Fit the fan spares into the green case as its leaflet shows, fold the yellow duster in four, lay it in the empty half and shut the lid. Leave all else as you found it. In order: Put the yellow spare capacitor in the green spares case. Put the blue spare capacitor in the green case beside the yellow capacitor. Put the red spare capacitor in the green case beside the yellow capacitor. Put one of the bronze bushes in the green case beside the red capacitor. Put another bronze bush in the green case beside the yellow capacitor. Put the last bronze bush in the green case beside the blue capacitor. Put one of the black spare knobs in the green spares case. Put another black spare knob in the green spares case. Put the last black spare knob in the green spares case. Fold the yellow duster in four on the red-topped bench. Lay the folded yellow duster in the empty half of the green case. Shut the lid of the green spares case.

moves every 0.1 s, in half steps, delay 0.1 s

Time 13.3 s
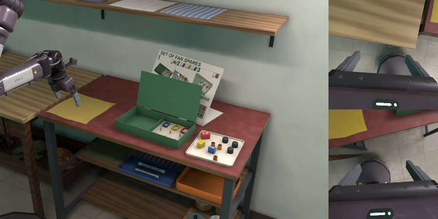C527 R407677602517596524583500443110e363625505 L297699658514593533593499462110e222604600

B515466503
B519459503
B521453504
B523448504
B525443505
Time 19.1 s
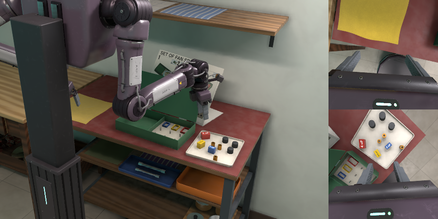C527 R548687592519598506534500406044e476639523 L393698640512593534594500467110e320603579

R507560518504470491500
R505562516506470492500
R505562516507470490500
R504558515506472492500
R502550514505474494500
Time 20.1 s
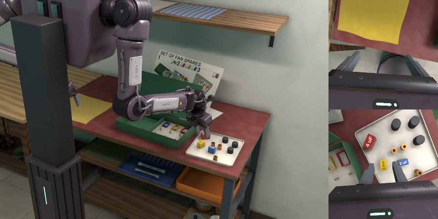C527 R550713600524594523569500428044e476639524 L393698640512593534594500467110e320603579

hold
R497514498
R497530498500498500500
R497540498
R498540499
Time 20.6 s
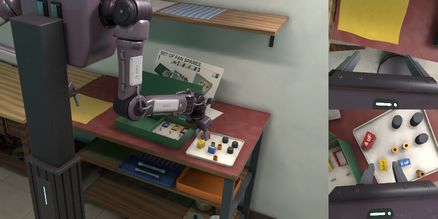C527 R550719599524594523570500429044e478640524 L393698641512593534594500467110e320603579

R498534499
R498526499
R497514498
R500504497
hold
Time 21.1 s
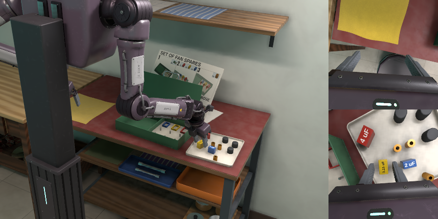C527 R550725599524594523570500429044e479640525 L393698640512593534594500467110e320603579

R501498498500500500460
R500498500500500500460
R498498499500500500460
hold
hold
R501500498500500500471
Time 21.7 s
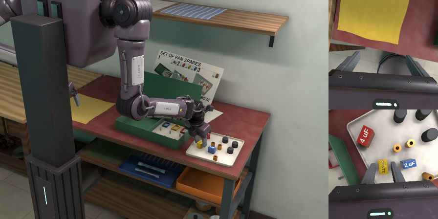C527 R549725599524594523570500429022e479640525 L393698641512593534594500467110e320603579

hold
hold
hold
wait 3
R498478499
R498454499
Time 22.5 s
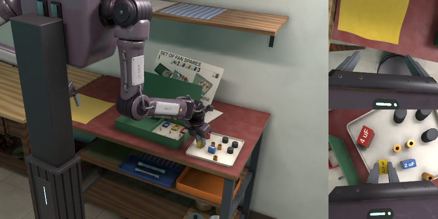C527 R550723600524594523570500429020e479640525 L393698641512593534594500467110e320603579

R496432502
R489422512500498500500
R468440536500492500500
R450468560500486500500
R442486574500484500500
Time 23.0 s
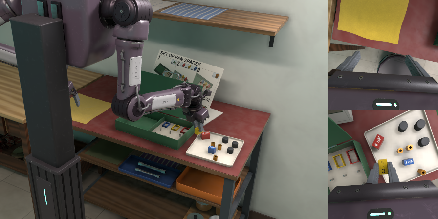C527 R543707607523594524574500433020e476639524 L393698640512593534594500467110e320603579

R438492576500484500500
R436494575500484500500
R436494572502484501500
R441496568502484501500
R447500563500486500500
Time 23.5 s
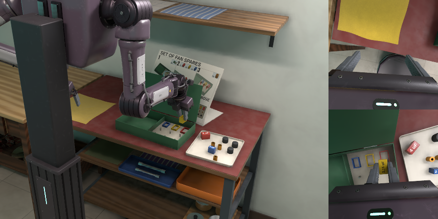C527 R526706628518594528583500444020e481640530 L393698641512593534594500467110e320603579

R464512541500490500500
R484522518
R495518504
hold
hold
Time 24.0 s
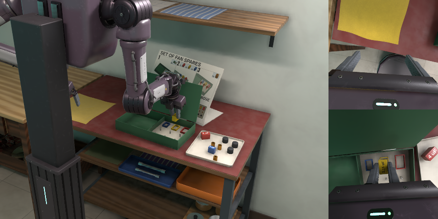C527 R521710634517594528586500448020e483640535 L393698641512593534594500467110e320603579

hold
R502518497500498500500
R502534497500496500500
R502538497
R502530497
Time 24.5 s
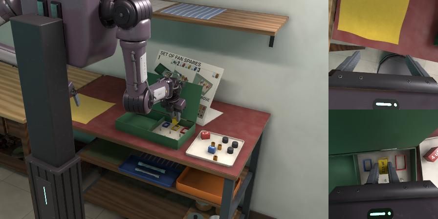C527 R522716634517594528586500450020e483640536 L393698641512593534594500467110e320603579

R501516498
R500504497
hold
hold
hold
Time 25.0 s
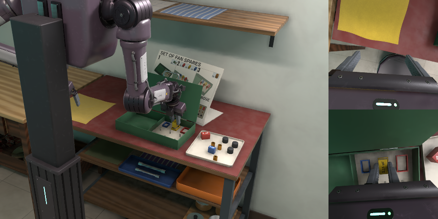C527 R522718634517594528586500450020e483640537 L393698641512593534594500467110e320603579

hold
R500500500
R502504501
R500508500
R501512498
R500516497
R499522494500498500500
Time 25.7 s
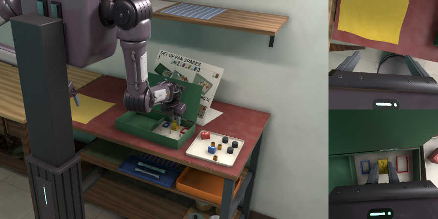C527 R522719634517594529586500450020e484640537 L393698640512593534594500467110e320603579

hold
hold
R501520496495500504500
hold
hold
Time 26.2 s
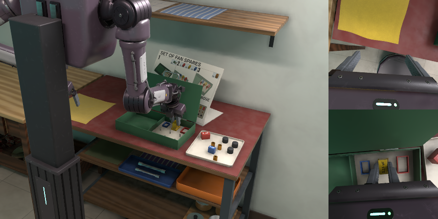C527 R522719634518594530587500450020e484640537 L392698640512593534594499467110e320603579

hold
R499514494
R499512494
R498510493
R498508493
hold
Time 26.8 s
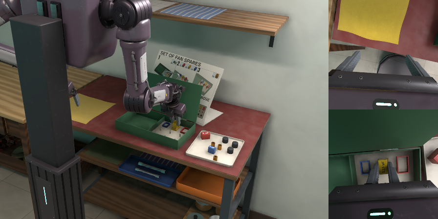C527 R522719634517594530587500450020e483640537 L393698641512593534594500467110e320603579

hold
R499508492
hold
R496506492
R496508492
hold
R496508495
R498508496
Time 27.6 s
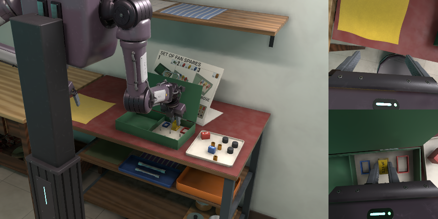C527 R522719634517594530587500450020e483640537 L393698640512593534594500467110e320603579

R501508496
hold
hold
R502508494
R503508492
hold
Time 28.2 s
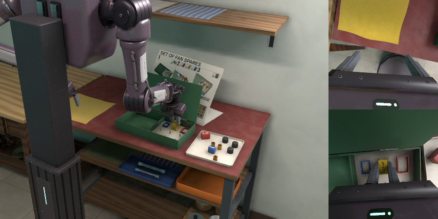C527 R522719634517594530587500450020e483640537 L393698640512593534594500467110e320603579

R502506491
R501508488
R500508490
R497508490
hold
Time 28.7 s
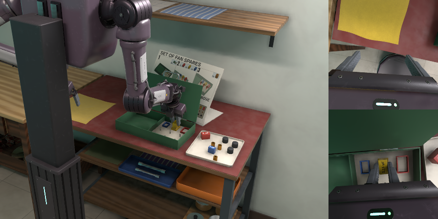C527 R522719634517594530587500450020e483640536 L393698641512593534594500467110e320603579

R496508492
R493508492
R494508495
R495508496
R496508499
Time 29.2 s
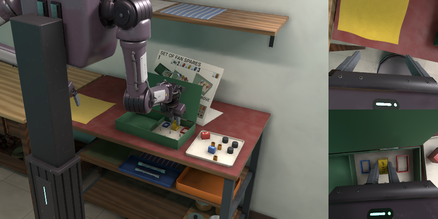C527 R522719634518594530587500450020e483640537 L393698640512593534594500467110e320603579

R494508501
R498508503
R498508506
hold
R499506504
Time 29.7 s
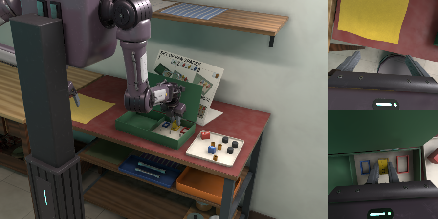C527 R522719634517594529587499450020e484640538 L393698640512593534594500467110e320603579

hold
R500506503
hold
R500506497
R500506493
hold
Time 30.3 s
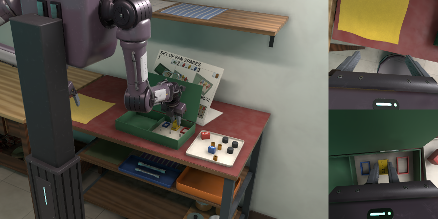C527 R522719635517594529587500450020e484640538 L393698640512593534594500467110e320603579

R500506490
R501506488
R501506486
R499508484
R501508486
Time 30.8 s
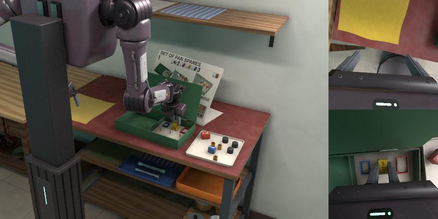C527 R522719634517594530587500450020e483640537 L393698641512593534594500467110e320603579

R500508487
R500508490
R500508493
R500510493
hold
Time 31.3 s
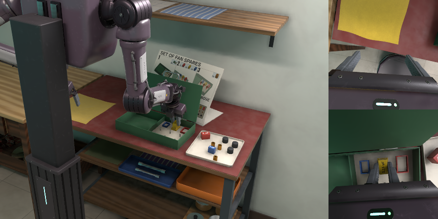C527 R522719634517594530587500450020e483640536 L393698640512593534594500467110e320603579

R500508493
R499508492497498500500
R498508489
R497508490
R496508489
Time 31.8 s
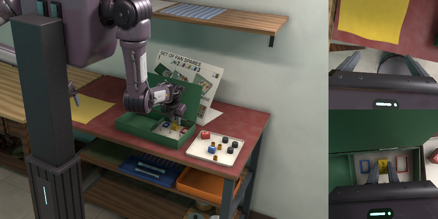C527 R522719634517594531587500451020e483640536 L393698641512593534594500467110e320603579

R493508490
hold
R496504495
R498504496
R499504494499500502500
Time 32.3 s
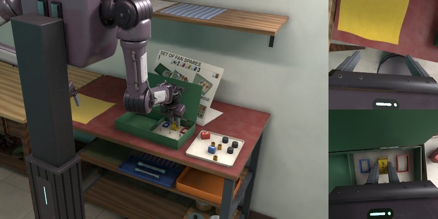C527 R521721634517594529587500451020e483640536 L393698641512593534594500467110e320603579

R499504494498500503500
R499506494
R499508494496500502500
R498508496
R498508496
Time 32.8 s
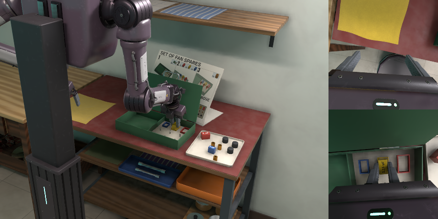C527 R522722634516595528587500451020e484640538 L393698641512593534594500467110e320603579

R499508494499500502500
R499510494498500503500
R498510493495500504500
R498508493
R498508493496500502500
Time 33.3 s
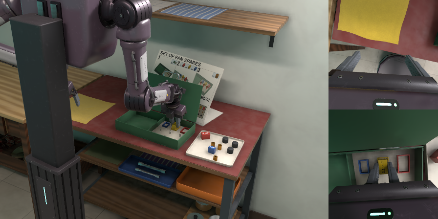C527 R522722634515595526587500451020e484640539 L393698641512593534594500467110e320603579

R498508493495500504500
R500498497500500500500
hold
hold
hold
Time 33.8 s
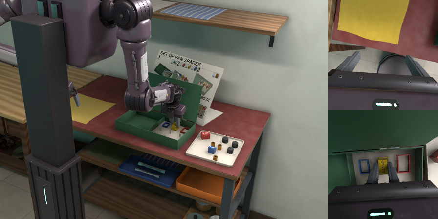C527 R522722634515596526587500451020e484640539 L393698641512593534594500467110e320603579

hold
R501500498500500500510
R501500498500500500506
hold
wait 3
R500490497
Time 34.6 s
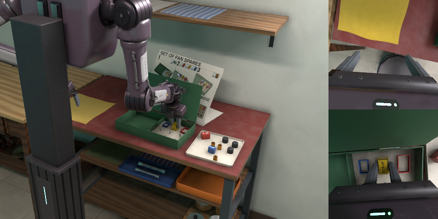C527 R522722634515596526587500451026e484640539 L393698641512593534594500467110e320603579

R500468497
R505450494503504500508
R517444478503520500500
R532452464500536500500
R543476452500550500500
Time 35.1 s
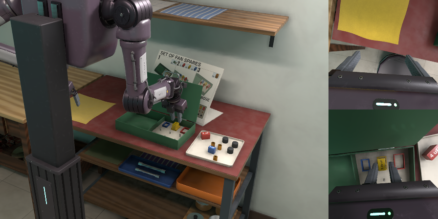C527 R524711631518595525581500442034e482640534 L393698641512593534594500467110e320603579

R551496446500560500500
R553506440500564500500
R553506440501564498500
R553506440501562498500
R551504439500562497500
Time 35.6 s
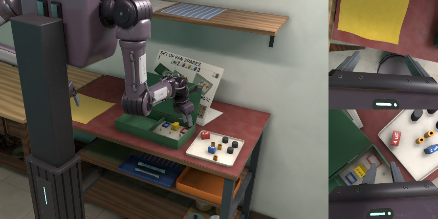C527 R538710616529595512537501407034e483640531 L393698641512593534594500467110e320603579

R551504439500564497500
R550506440500562500500
R550506440500562500500
R549506439498562499500
R546504442498560499500
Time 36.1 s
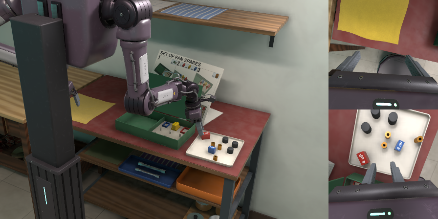C527 R552712599531595494478501403034e486640535 L393698641512593534594500467110e320603579

R543504447500554497500
R531502458500542497500
R518500473498528499500
R510500487
hold
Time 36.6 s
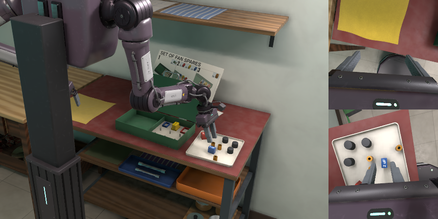C527 R561713589527594481442501419034e490639539 L393698640512593534594500467110e320603579

R498498499500500500500
hold
hold
R501514498500498500500
R502530497
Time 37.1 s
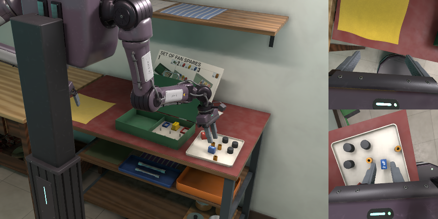C527 R561713589527594481441500419034e489639539 L393698640512593534594500467110e320603579

R502538497500498500500
R500540497
R498534499
R498524499
R500512497
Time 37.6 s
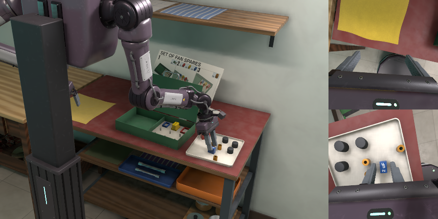C527 R561723589527594481442500418034e488639544 L393698641512593534594500467110e320603579

R500504497
hold
R498498499500500500466
hold
hold
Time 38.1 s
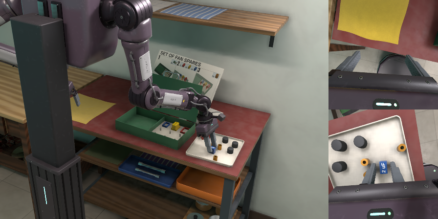C527 R561724588527594481442500418034e488639544 L393698640512593534594500467110e320603579

R501500498
hold
hold
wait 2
R500476497
R500450497500498500500
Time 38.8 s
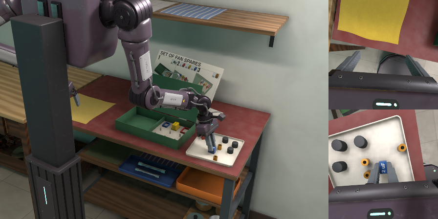C527 R561724588527594481442500418017e488639543 L393698641512593534594500467110e320603579

R493428502500494500500
R482422514500486500500e521498453
R464446535500466500500e513498460
R447476553499450502500
R440492563499442502500
